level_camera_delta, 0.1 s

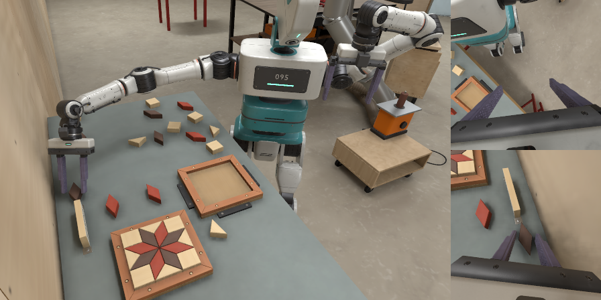R -462 765 739, 2 86 -50, -100 0 -5, 52. L 415 485 916, 0 100 0, 100 0 -9, 128. Base. Camera 1657, 3 62 79, 100 -4 0

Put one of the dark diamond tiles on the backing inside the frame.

R500500500500500500473 B500500500
